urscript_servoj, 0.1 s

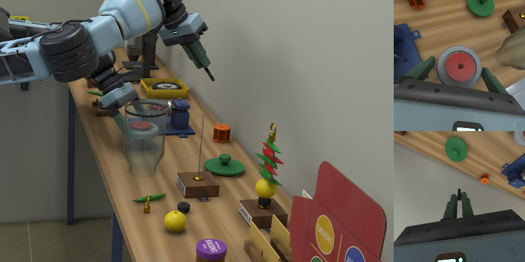R joints 143 43 -86 86 -101 83 -173, 666 -267 265, 58 0 -82, -49 80 -34, 12. L joints 116 3 -87 93 -129 71 61, 545 -146 53, 51 -37 -77, -57 -82 1, 110. Torso joints 325. Base. Camera 189 -1761 643, 29 90 -33, 96 -28 8
servoj([2.4894, 0.7465, -1.4995, 1.5062, -1.7573, 1.4488, -3.0138]) # right
rq_move(227) # right
servoj([2.0282, 0.0464, -1.5251, 1.6283, -2.2577, 1.2353, 1.0606]) # left
rq_move(0) # left
set_torso([0.325])
set_base([0.000, 0.000, 0.0000])

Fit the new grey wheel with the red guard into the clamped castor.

rq_move(234) # right
rq_move(93) # left
set_base([0.000, 0.000, 0.0001])
